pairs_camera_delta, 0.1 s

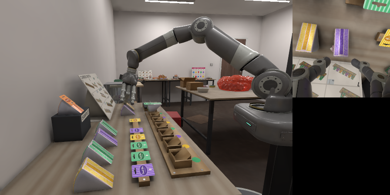R -136 14 932, -24 96 13, 21 18 -96, 53, tips 0 -40 176, 30 124 157, 0 36 178, -30 124 157. Base. Camera 1071, -1 -98 -19

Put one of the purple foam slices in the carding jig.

position x=+0 y=+4 z=+1 grip=+1 thumb thumb_x=+0 thumb_y=+0 thumb_z=+0 index index_x=+0 index_y=+0 index_z=+0 middle middle_x=+0 middle_y=+0 middle_z=+0 ring ring_x=+0 ring_y=+0 ring_z=+0 | base forward=+0 left=+0 turn_left=+0.0
